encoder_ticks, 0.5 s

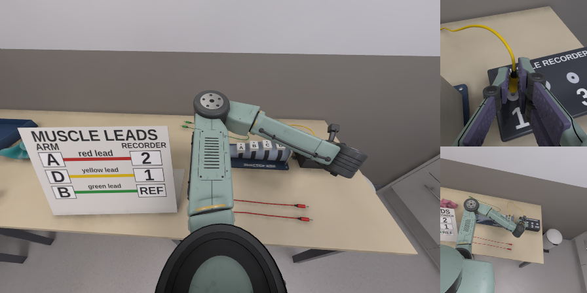R joints -11 103 94 126 -42 -88 79, 661 -375 102, 79 -27 -55, -33 -95 0, 11. Torso joints 602. Base. Camera 235 1 531, 68 1 -73, 1 -100 0
1926,3218,3116,3478,1573,1045,2943,11,602,0,0,2048

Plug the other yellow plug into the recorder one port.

1926,3216,3114,3487,1560,1039,2940,0,602,0,0,2048
